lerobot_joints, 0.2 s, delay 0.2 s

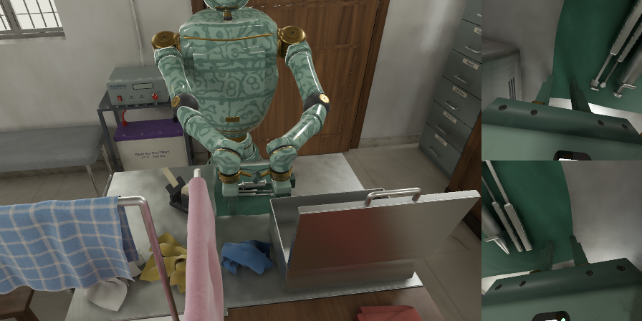R joints 74 -12 -51 31 74 -107 -22, 604 -8 17, 0 0 -100, 100 2 0, 31. L joints 71 15 -62 58 93 -111 -14, 600 145 15, 0 0 -100, -100 -6 0, 33. Torso joints 293. Base. Camera 1381 25 769, -81 0 -59, 3 100 -3
{"right_j1.pos": 73.5, "right_j2.pos": -11.9, "right_j3.pos": -51.0, "right_j4.pos": 30.9, "right_j5.pos": 73.8, "right_j6.pos": -106.5, "right_j7.pos": -22.5, "right_grip.pos": 28, "left_j1.pos": 70.5, "left_j2.pos": 14.8, "left_j3.pos": -62.0, "left_j4.pos": 58.4, "left_j5.pos": 92.5, "left_j6.pos": -111.0, "left_j7.pos": -14.0, "left_grip.pos": 30, "t1.pos": 292.6, "forward.pos": 0.0, "left.pos": 0.0, "turn_left.pos": 0.0}

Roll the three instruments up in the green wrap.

{"right_j1.pos": 73.4, "right_j2.pos": -12.0, "right_j3.pos": -51.2, "right_j4.pos": 30.7, "right_j5.pos": 73.6, "right_j6.pos": -106.0, "right_j7.pos": -22.7, "right_grip.pos": 28, "left_j1.pos": 70.3, "left_j2.pos": 14.8, "left_j3.pos": -62.0, "left_j4.pos": 58.3, "left_j5.pos": 92.1, "left_j6.pos": -110.6, "left_j7.pos": -14.3, "left_grip.pos": 30, "t1.pos": 292.6, "forward.pos": 0.0, "left.pos": 0.0, "turn_left.pos": 0.0}
